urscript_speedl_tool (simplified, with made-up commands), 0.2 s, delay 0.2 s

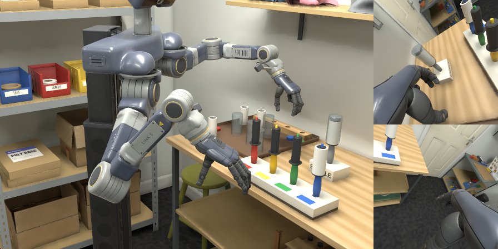R 95 514 978, 0 100 0, 98 0 -19, 96, tips 15 -12 123, 21 106 124, 4 106 125, -13 107 122, -28 104 102. L 395 517 1601, -1 100 -1, -73 0 68, 57, tips 15 -11 124, 24 -83 126, 6 -83 125, -10 -40 66, -21 -39 59. Base. Camera 731, 0 34 94, 100 -1 0

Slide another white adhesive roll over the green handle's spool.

right: speedl(in_tool([0.000, 0.000, 0.000, 0.00, 0.00, 0.00]), a=5)
right: rq_move(0)
right: set_thumb([0.000, 0.000, 0.000])
right: set_index([0.000, 0.000, 0.000])
right: set_middle([0.000, 0.000, 0.000])
right: set_ring([0.000, 0.000, 0.000])
right: set_little([0.000, 0.000, 0.000])
left: speedl(in_tool([-0.159, 0.174, 0.041, 0.00, -0.02, 0.00]), a=5)
left: rq_move(102)
left: set_thumb([0.000, 0.000, 0.000])
left: set_index([0.000, 0.000, 0.000])
left: set_middle([0.000, 0.000, 0.000])
left: set_ring([0.000, 0.000, 0.000])
left: set_little([0.000, 0.000, 0.000])
set_base([0.000, 0.000, 0.00])
